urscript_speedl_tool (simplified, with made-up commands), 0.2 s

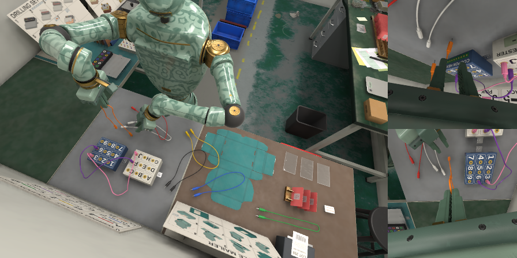R -300 571 385, -1 100 0, -15 0 -99, 2. L -221 773 391, -60 79 -12, 21 1 -98, 21. Base. Camera 875, 5 89 45, 100 -6 0

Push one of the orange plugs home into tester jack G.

right: speedl(in_tool([-0.002, 0.001, 0.018, 0.00, 0.00, 0.00]), a=5)
right: rq_move(254)
left: speedl(in_tool([0.004, 0.000, 0.024, -0.01, -0.01, 0.01]), a=5)
left: rq_move(206)
set_base([0.000, 0.000, 0.00])
